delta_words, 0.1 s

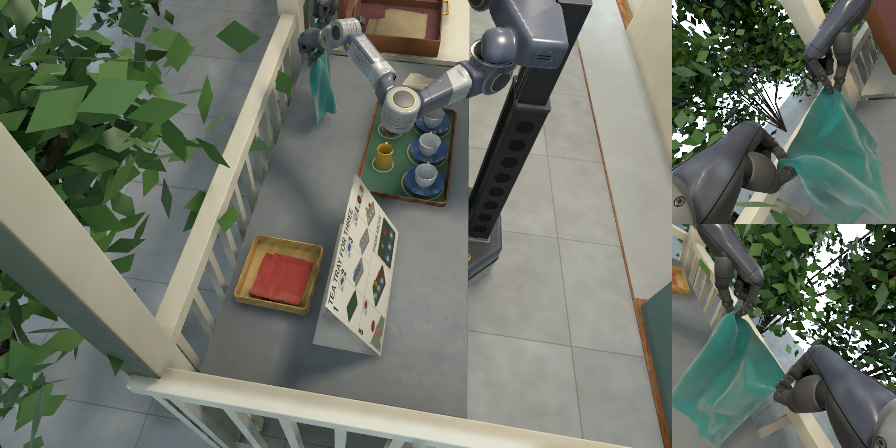R -48 932 1497, -23 97 -11, -87 -26 -41, 0, tips 15 39 126, 16 52 126, 6 44 67, -10 41 60, -21 40 54. L -79 933 1319, -18 96 19, 69 26 -68, 0, tips 14 -40 124, 16 -54 125, 7 -45 63, -10 -43 56, -22 -42 51. Base. Camera 1270, 0 82 57, 100 0 0

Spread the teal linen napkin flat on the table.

R right 0t501509497i501493498m500500499r500500499l500500500 L right 0 open 1t501494498i502508497m500500500r500501500l501500501 B500500500
